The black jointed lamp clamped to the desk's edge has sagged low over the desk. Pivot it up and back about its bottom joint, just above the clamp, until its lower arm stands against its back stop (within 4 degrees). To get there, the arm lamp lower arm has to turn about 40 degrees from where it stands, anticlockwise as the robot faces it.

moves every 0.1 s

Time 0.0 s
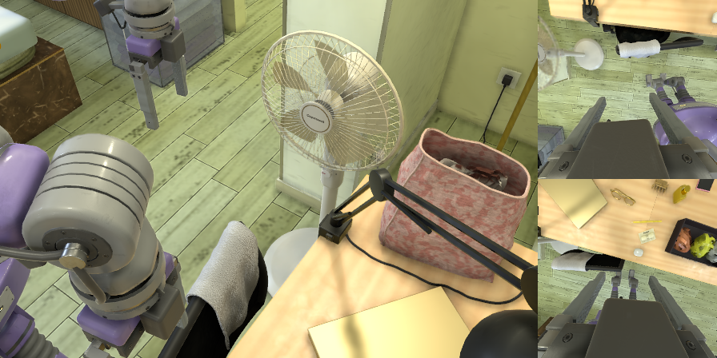C548 R471628301500600500461500408080e371585305 L458634407500600500461500408080e357575383

L500500500500500500486
L507502497501499497500
L517506491503497493500
L527510486505495489500
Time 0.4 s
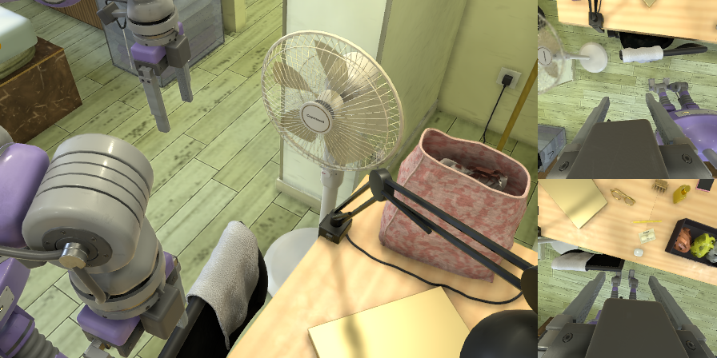C548 R471628301500600500461500408080e371585305 L461635406505600502463504407066e357575383

L534512484506494486500
L538512483506494484500
L539513484506493484500
L540514485506493484500
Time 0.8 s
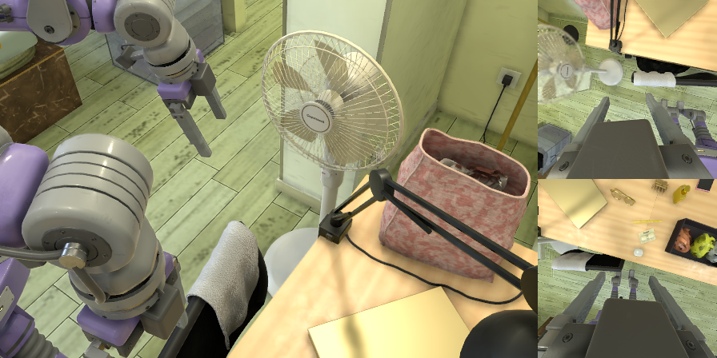C548 R471628301500600500461500408080e371585305 L479641398527595515476521405066e358575386

L541514484506493484500
L541513484506494484500
L541513485507494484500
L541514486507493484500
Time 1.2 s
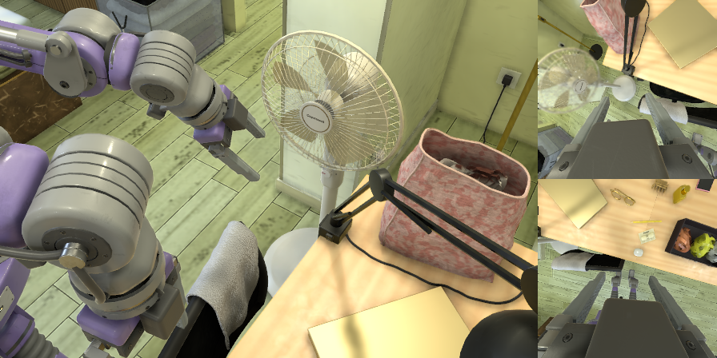C548 R471628301500600500461500408080e371585305 L497647392546584528492535407066e365575388

L542515487506493484500
L543515487506494484500
L543516488506494484500
L543516488506493484500
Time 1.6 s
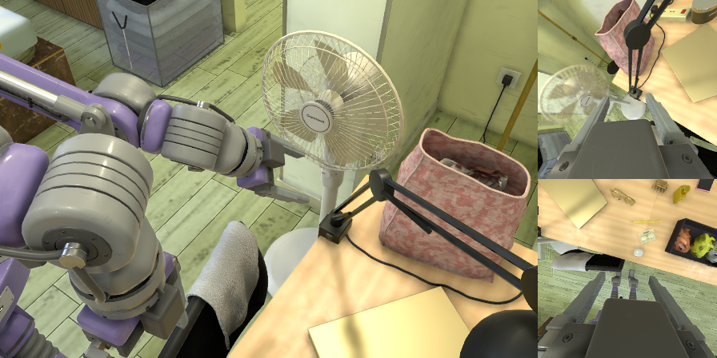C548 R471628301500600500461500408080e371585305 L515654388561569540510544411066e380576386

L544516489506493484500
L541515490506494486500
L536513491505495488500
L524509494504497491500
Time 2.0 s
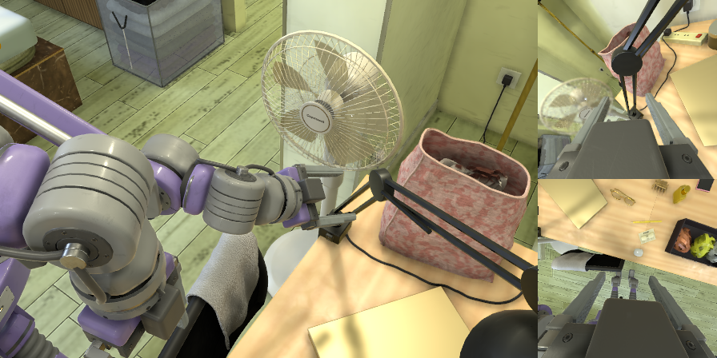C548 R471628301500600500461500408080e371585305 L532660384568552551526548416066e399583380

hold
L501500500
hold
hold
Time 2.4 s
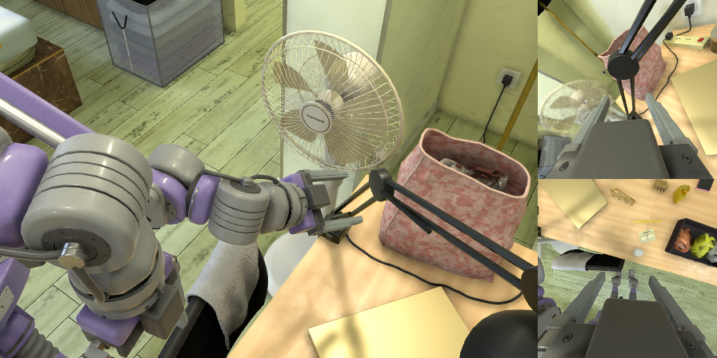C548 R471628301500600500461500408080e371585305 L533660383569550552528548417066e402584379

L506504504
L515510510
L523516515
L527519518
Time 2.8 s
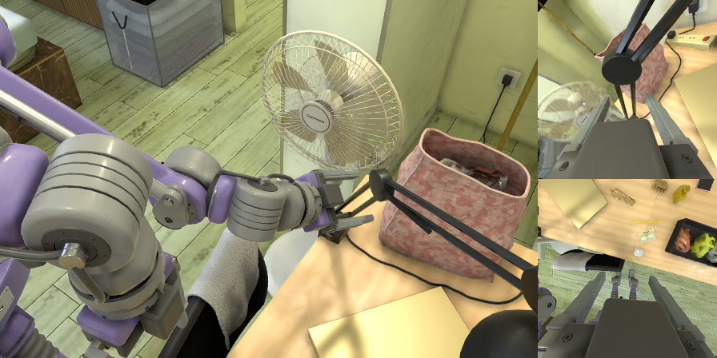C548 R471628301500600500461500408080e371585305 L540665388569550552528548417066e407587379

L524517516
L518512512
L510506507
hold
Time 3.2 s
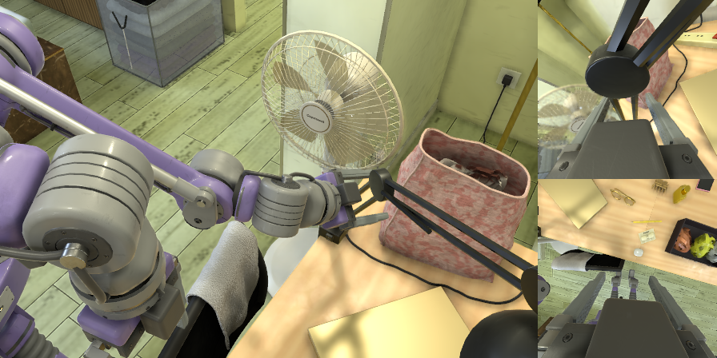C548 R471628301500600500461500408080e371585305 L546670393569550552528548417066e414592379

hold
L499500500499500500460
L500501500499500500460
L500500500500500500460
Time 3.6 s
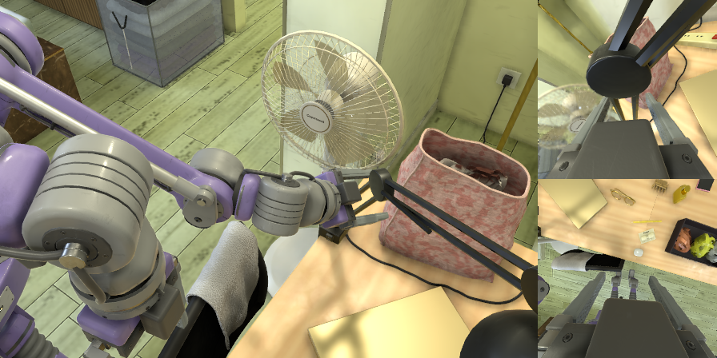C548 R471628301500600500461500408080e371585305 L546670393569551551528547416066e414592379

hold
L500500500500500500460
L500500499500500500462
L500501499
L499499503497500499500
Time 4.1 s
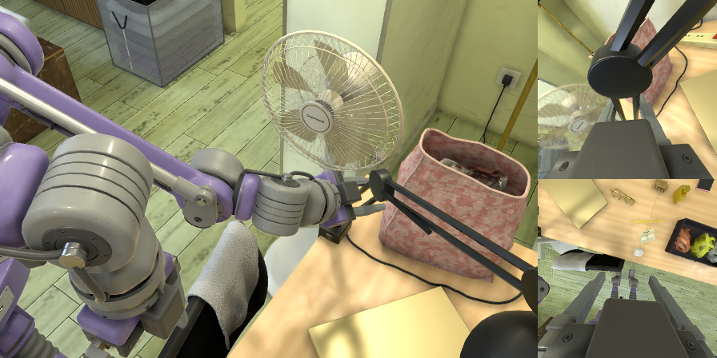C548 R471628301500600500461500408080e371585305 L546670393569550552528548417036e414592379

L497496508494500498500
L494491518489500497500
L491487529483500495500
L489486536480499493500
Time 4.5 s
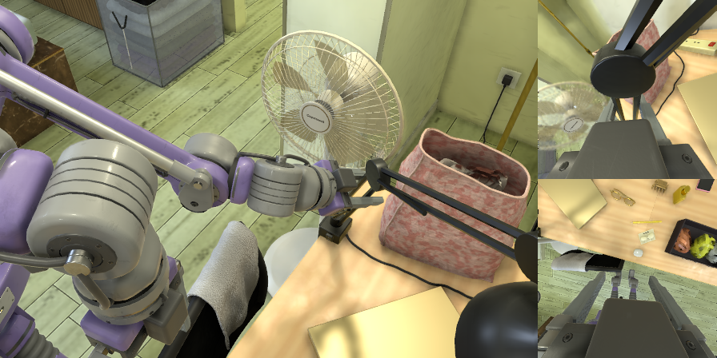C548 R472628300500600500461500408080e371586305 L545668397572554544528536411037e409588382

L488488538480499494500
L488491537481499494500
L488494538482498495500
L488497538482498495500
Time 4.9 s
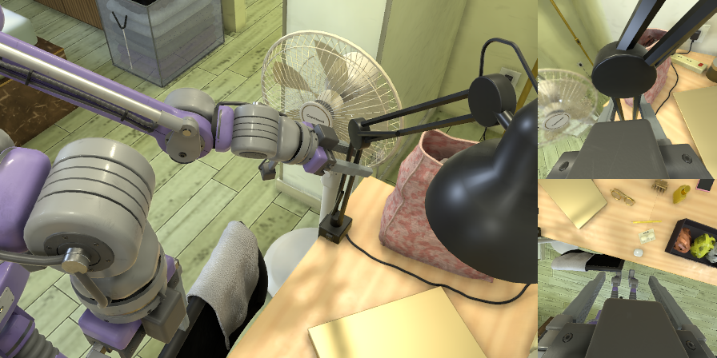C548 R472628300500600500461500408080e371585305 L541664409577557529530509405037e401583388

L488499539482498495500
L489502536484498495500
L490503531486498496500
L492504525489499497500
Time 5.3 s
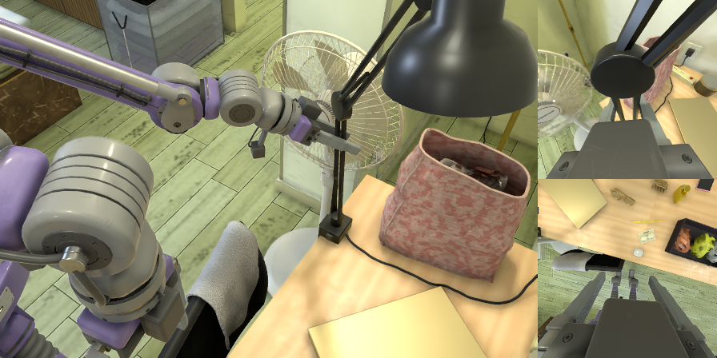C548 R471628300500600500461500408080e371585305 L537664421581556517530485406036e398582392

L494504521492499498500
L495503515495499499500
L497502510
hold
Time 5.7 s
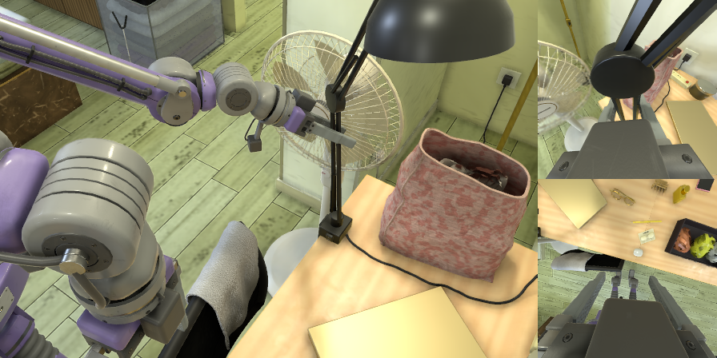C548 R471628300500600500461500408080e371585305 L536665424582555513530478407036e398582393

hold
L497502509498499500530
hold
hold
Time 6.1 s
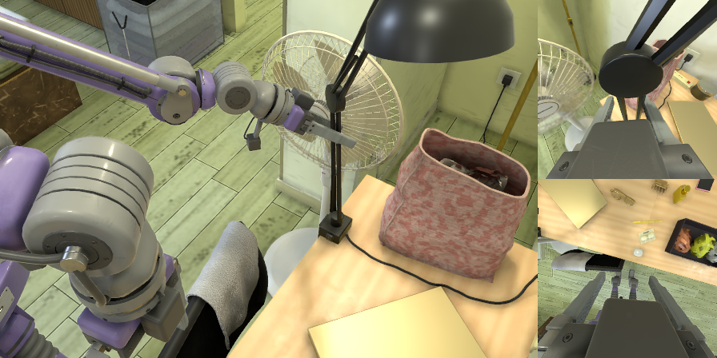C548 R471628301500600500461500408080e371585305 L535665426582556513530477408057e398582393

L500500501
L498498497500500500514
L489493492
L477487487
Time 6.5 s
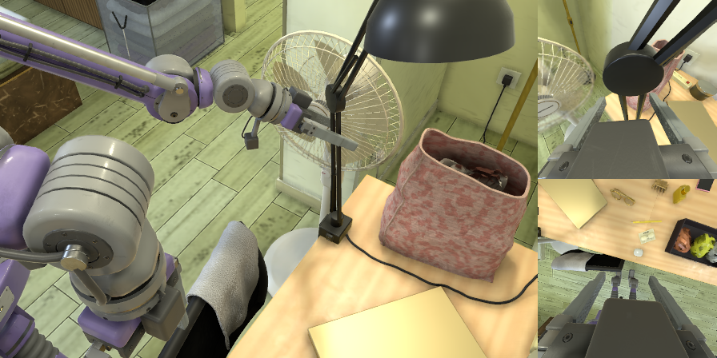C548 R472628301500600500461500408080e371585305 L533664425582556513530476408080e396581393

L467482487
L462481489
L465484492
L472488495
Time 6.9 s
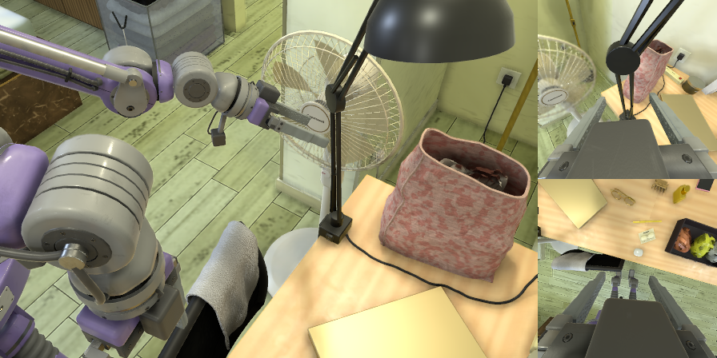C548 R471628301500600500461500408080e371585305 L519657420582556513530476408080e379576388

L485493498
hold
hold
hold
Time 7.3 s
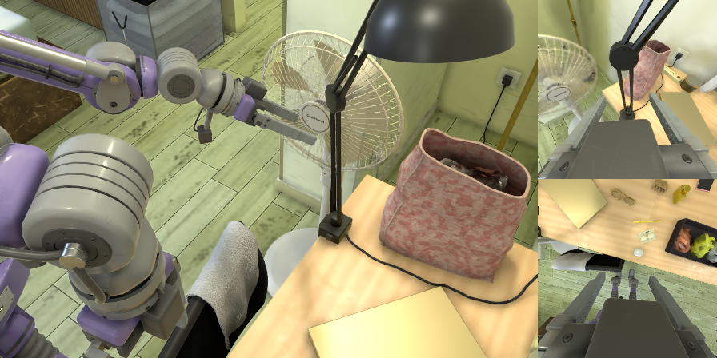C548 R471628301500600500461500408080e371585305 L515655419582556513530476408080e375575387

hold
L499500500
hold
hold
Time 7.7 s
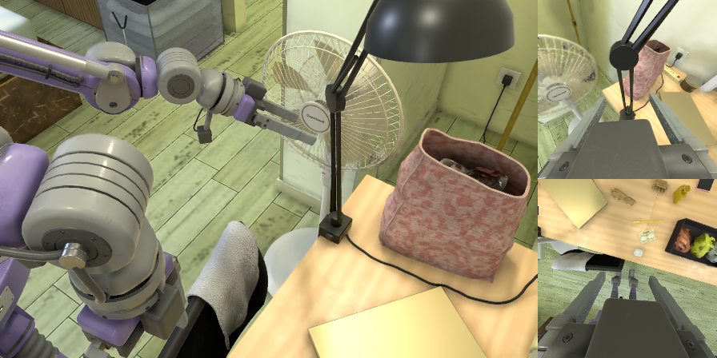C548 R471628301500600500461500408080e371585305 L515655419582556513530476408080e375575387

hold
hold
hold
hold
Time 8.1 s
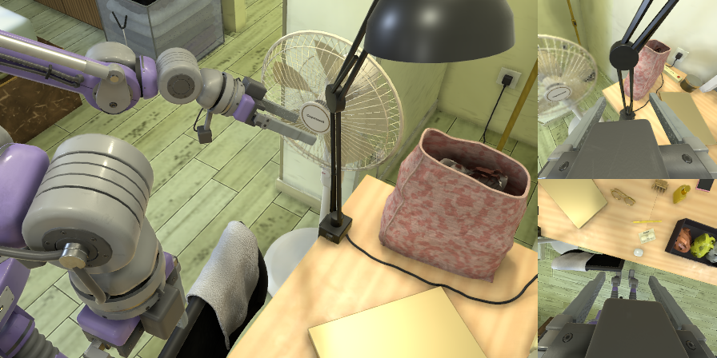C548 R471628301500600500461500408080e371585305 L515655419582556513530476408080e375575387

hold
hold
hold
hold
